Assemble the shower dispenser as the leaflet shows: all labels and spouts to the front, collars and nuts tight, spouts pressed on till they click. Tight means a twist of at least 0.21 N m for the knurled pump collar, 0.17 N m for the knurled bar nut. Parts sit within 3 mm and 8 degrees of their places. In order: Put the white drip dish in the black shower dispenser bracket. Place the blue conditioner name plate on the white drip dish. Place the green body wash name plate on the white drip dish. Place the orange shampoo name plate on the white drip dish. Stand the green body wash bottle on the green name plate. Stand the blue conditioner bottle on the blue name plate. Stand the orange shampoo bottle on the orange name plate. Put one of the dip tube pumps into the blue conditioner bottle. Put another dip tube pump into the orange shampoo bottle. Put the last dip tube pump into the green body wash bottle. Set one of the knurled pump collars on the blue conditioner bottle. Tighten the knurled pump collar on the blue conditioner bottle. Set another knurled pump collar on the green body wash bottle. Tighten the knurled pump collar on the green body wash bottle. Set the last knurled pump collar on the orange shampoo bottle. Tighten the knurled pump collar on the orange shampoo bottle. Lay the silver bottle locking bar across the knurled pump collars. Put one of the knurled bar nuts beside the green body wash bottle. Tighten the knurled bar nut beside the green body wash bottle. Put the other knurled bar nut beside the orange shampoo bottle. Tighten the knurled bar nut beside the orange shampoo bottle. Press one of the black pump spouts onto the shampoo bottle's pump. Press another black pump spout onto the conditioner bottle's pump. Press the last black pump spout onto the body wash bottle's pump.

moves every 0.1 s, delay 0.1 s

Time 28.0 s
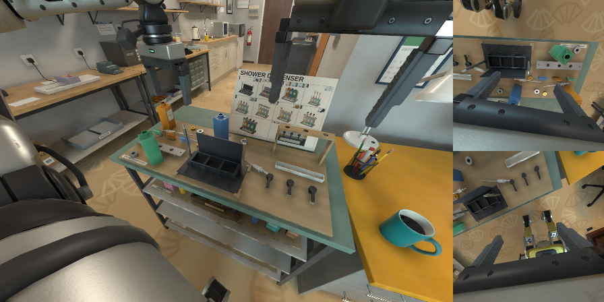C541 R531523298500600500583500445110e580482247 L462542355500600500417500555110e408497309 E533541

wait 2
L498500500
L496500501500499499500
L493500501500498499500
L491501501500498498500e493504495
L489501501500498498500e491505494
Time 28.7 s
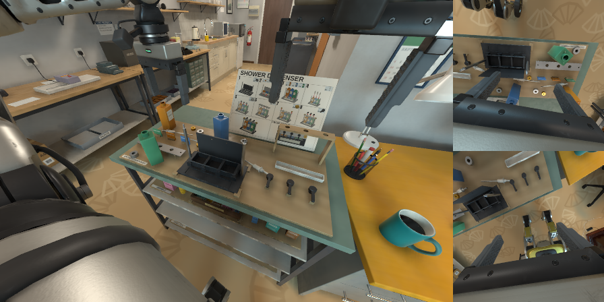C541 R531523298500600500583500445110e580482247 L460542355502600500416501554110e406498308 E533541

L487501501500497497500e490508494
L485503501500497497500e488510493
L485504501500497496500e488512493
L486506501499497496500e488515494
L486508501499497495500e488517494
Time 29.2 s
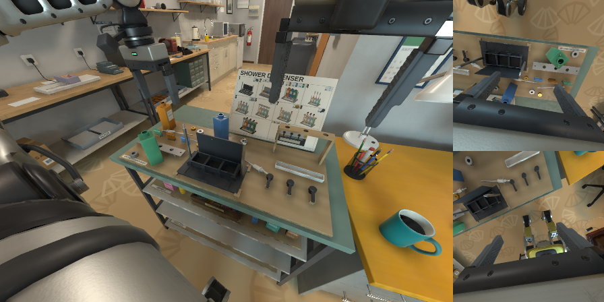C541 R531523298500600500583500445110e580482247 L452544356509600500413507549110e399504304 E533541

L488509500499498494500e488519495
L491510500499499494500e489521496
L494513500498500494500e492523499
L498514500498501494500
L502514499498502494500
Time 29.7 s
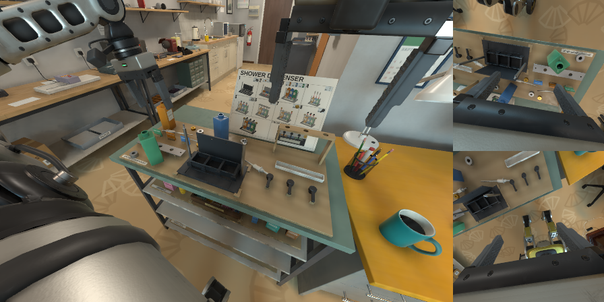C541 R531523298500600500583500445110e580482247 L448549356519598498414518547110e395514303 E533541

L507514499498503493500e498526505
L512514500498505493500e502528510
L518513501499507494500e506526512
L521512501499508495500e509524514
Re500499499 L525509500500509496500e512520516
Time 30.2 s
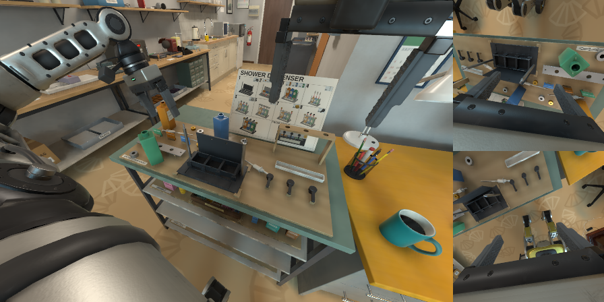C541 R531523298500600500583500445110e580482247 L454556356530595493421529554110e395527306 E533541

L529506500501510496500e514515518
L533502500502511497500e518512521
L534500500502512498500e520509521
L533497499503512500500e520503520
L533495497503511501500e521500519
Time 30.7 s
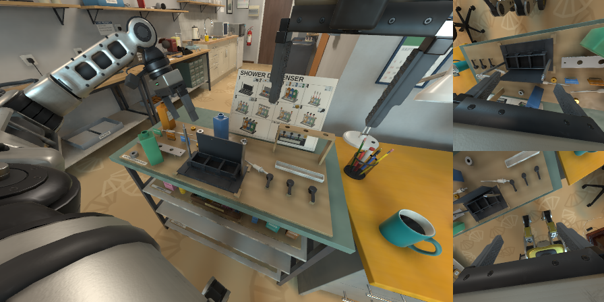C541 R531523298500600500583500445110e580481246 L470559356533594488435532569110e403535315 E533541

L531494496503510502500e521496518
L529494496503509504500e523493518
L527493495503508505500e522490516
Re501499500 L524493494503506506500e521487514
Re501501500 L520493494503504507500e519485511
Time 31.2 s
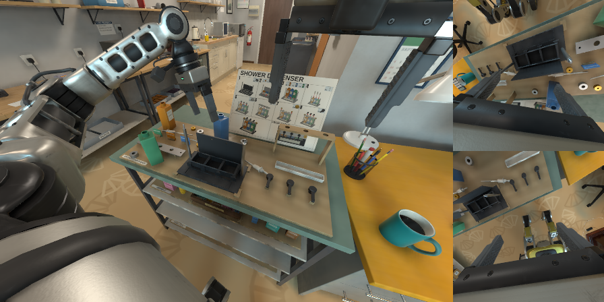C541 R531523298500600500583500445110e580482247 L487555353523597489446522581110e417532327 E533541

L517493494503503507500e518483509
L514493495503503507500e517485508
L511493496504502508500e515484506
L509493497504501507500e515482505
L507493498503500506500e511486503
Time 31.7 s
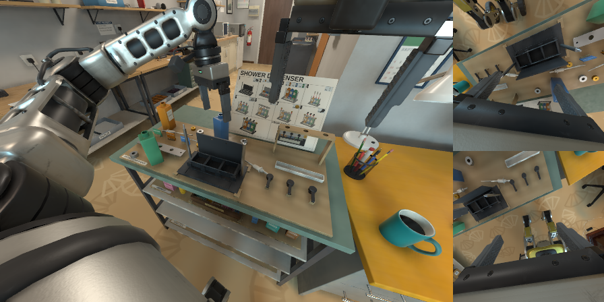C541 R531523298500600500583500445110e580482247 L494551351509599495448509585110e426522330 E533541

L505494498503500506500e510487502
L503495499503500505500e507489501
L502496499503500504500e506492501
L501497499e503494500
L501499499501500501500e502496500
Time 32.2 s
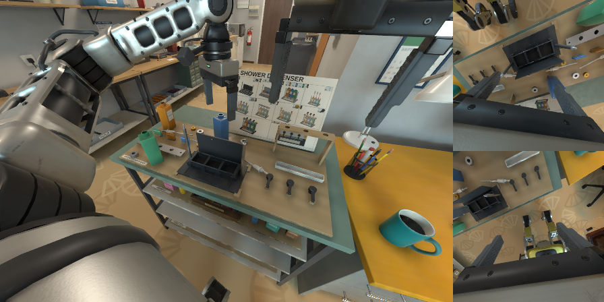C541 R531523298500600500583500445110e580482247 L496549350501600500447501585110e430517331 E533541

L501499500
hold
hold
hold
B500500503
B500500509
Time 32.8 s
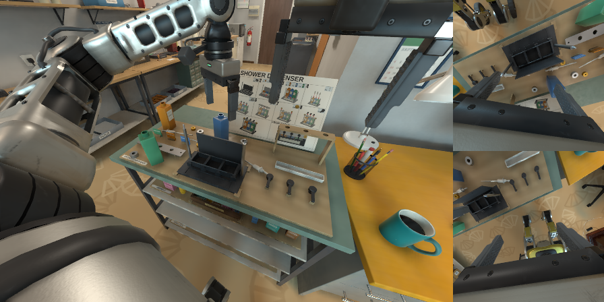C541 R531523298500600500583500445110e580482247 L496549350500600500447500585110e430517331 E533541

B500500517
B500500524
L499500500 B500500532
B500500539
R499500500 L499500500 B500500546
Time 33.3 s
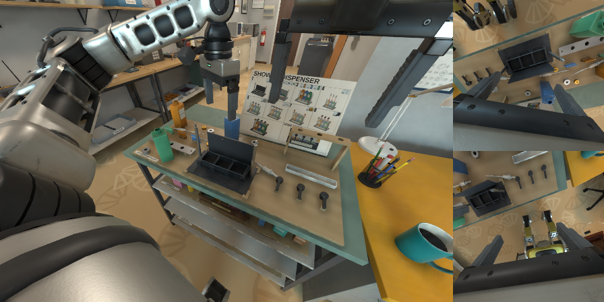C541 R531523298500600500583500445110e580482247 L496549350500600500447500585110e430517331 E533541

L499500500 B500500552
B500500558
B500500564
B500500569
L499500500 B500500573
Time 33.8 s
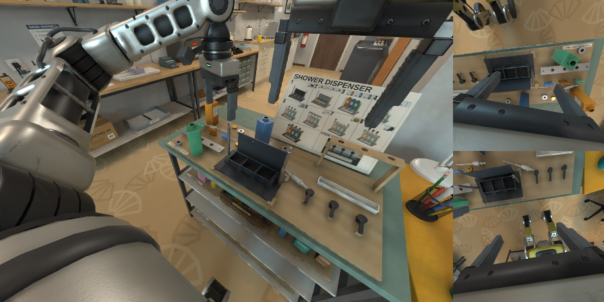C541 R531523298500600500583500445110e579482247 L496549350501600500447500585110e430517331 E533541

B500500577
R499500500 B500500580
B500500582
B500500584
B500500585
